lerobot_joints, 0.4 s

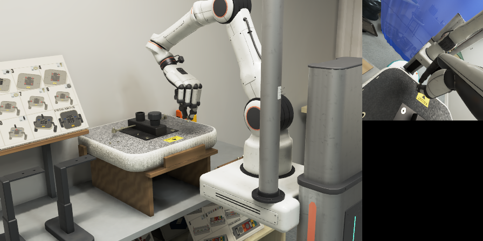R joints 2 20 96 -48 130 123, 459 -33 331, -5 8 -100, -99 -10 4, 0, tips 22 52 177, 23 79 179, 9 63 94, -15 59 84, -31 57 76. Torso joints 542. Base. Camera -692 1026 748, 72 -64 -27, -67 -74 -3
{"j1.pos": 2.2, "j2.pos": 19.6, "j3.pos": 96.4, "j4.pos": -48.3, "j5.pos": 130.4, "j6.pos": 123.4, "grip.pos": 0, "thumb_x.pos": 21.6, "thumb_y.pos": 51.5, "thumb_z.pos": 176.7, "index_x.pos": 23.1, "index_y.pos": 79.2, "index_z.pos": 178.6, "middle_x.pos": 9.3, "middle_y.pos": 62.8, "middle_z.pos": 94.2, "ring_x.pos": -14.5, "ring_y.pos": 59.4, "ring_z.pos": 83.7, "little_x.pos": -30.8, "little_y.pos": 57.5, "little_z.pos": 76.1, "t1.pos": 541.7, "forward.pos": 0.0, "left.pos": 0.0, "turn_left.pos": 0.0}

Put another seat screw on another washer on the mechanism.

{"j1.pos": -10.1, "j2.pos": 24.1, "j3.pos": 90.7, "j4.pos": -47.8, "j5.pos": 132.3, "j6.pos": 123.4, "grip.pos": 0, "thumb_x.pos": 22.3, "thumb_y.pos": 56.7, "thumb_z.pos": 175.5, "index_x.pos": 23.8, "index_y.pos": 74.2, "index_z.pos": 177.2, "middle_x.pos": 9.3, "middle_y.pos": 62.7, "middle_z.pos": 94.0, "ring_x.pos": -14.4, "ring_y.pos": 59.0, "ring_z.pos": 83.9, "little_x.pos": -30.1, "little_y.pos": 57.4, "little_z.pos": 76.0, "t1.pos": 541.7, "forward.pos": 0.1, "left.pos": -0.1, "turn_left.pos": 0.0}
